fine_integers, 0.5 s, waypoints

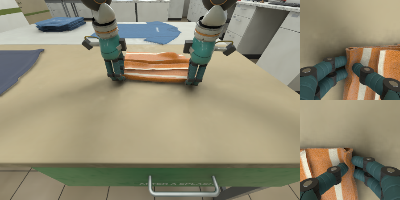R 544 -142 212, 21 -2 -98, -97 12 -21, 5, tips 0 -11 146, 12 10 147, -12 12 147. L 572 108 212, 21 -3 -98, 97 -12 21, 7, tips 0 12 146, 12 -12 146, -12 -11 147. Base. Head 0 43. Camera 191 0 438, 73 0 -68, 0 -100 0
54359,-14246,21236,-19864,22382,-2366,536,0,-1134,14626,1152,1045,14735,-1151,1180,14675,57207,10777,21215,22272,19675,2101,651,0,1215,14555,1151,-1230,14645,-1152,-1060,14690,0,0,0,-8,7488

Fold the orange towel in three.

54348,-14240,21148,-19866,22383,-2366,0,0,-795,14540,1152,603,14711,-1151,191,14673,57214,10781,21202,22274,19677,2100,0,0,818,14558,1152,-369,14703,-1152,32,14711,0,11,0,-8,7480
